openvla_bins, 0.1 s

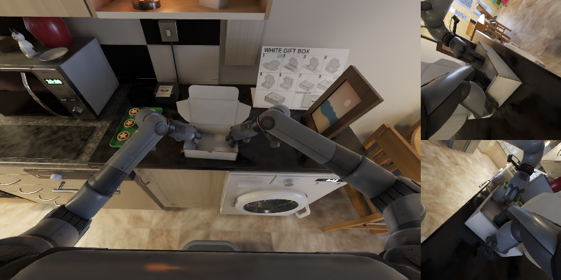R 115 20 689, -4 48 88, -100 -5 -1, 3, tips 16 40 121, 25 61 124, 6 60 123, -14 43 57. L -94 0 699, 5 23 97, -100 -5 6, 29, tips 17 -27 123, 26 -74 125, 6 -70 123, -13 -41 61. Base. Head 1 52. Camera 589, 0 -61 -79

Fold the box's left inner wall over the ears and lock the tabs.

128 128 128 128 128 128 0 128 128 128 128 128 128 128 128 128 128 128 128 128 128 128 129 127 129 30 128 127 128 128 128 128 128 128 128 128 128 128 128 128 128 128 128
